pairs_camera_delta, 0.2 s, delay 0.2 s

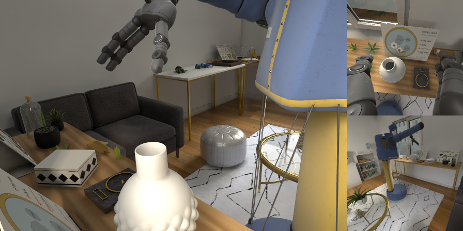R -99 -122 539, -42 88 -22, -74 -19 65, 152, tips 0 -92 177, 15 90 178, -15 90 178. Base. Camera 1306, -5 -94 -33

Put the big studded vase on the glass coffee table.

position x=+0 y=+1 z=-1 index index_x=+0 index_y=+0 index_z=+0 middle middle_x=+0 middle_y=+0 middle_z=+0 | base forward=-62 left=+82 turn_left=+0.3
